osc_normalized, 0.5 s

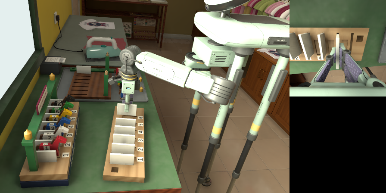R 594 150 937, 0 0 -100, -19 -98 0, 6. Base. Camera 756 1028 1524, -23 -83 -50, -97 20 10

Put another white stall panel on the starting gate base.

[-0.003, 0.003, -0.157, 0.000, 0.000, 0.000, 1.00, 0.000, 0.000, 0.000]
